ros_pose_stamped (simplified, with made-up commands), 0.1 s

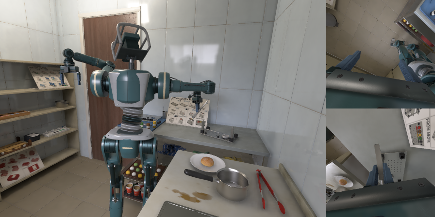R 366 -524 198, -23 -8 -97, 80 -59 -14, 15. L 154 472 425, 0 0 -100, 0 -100 0, 110. Base. Camera -1036 -210 519, 98 0 -22, 1 -100 3
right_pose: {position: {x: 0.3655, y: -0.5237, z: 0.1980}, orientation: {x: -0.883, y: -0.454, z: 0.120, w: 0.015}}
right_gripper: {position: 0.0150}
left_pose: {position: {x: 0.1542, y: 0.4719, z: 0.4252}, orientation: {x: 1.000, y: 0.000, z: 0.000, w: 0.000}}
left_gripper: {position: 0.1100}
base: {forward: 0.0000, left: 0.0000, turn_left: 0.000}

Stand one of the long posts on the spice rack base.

right_pose: {position: {x: 0.3457, y: -0.5690, z: 0.2097}, orientation: {x: -0.882, y: -0.445, z: 0.157, w: -0.013}}
right_gripper: {position: 0.0000}
left_pose: {position: {x: 0.1542, y: 0.4720, z: 0.4252}, orientation: {x: 1.000, y: 0.000, z: 0.000, w: 0.000}}
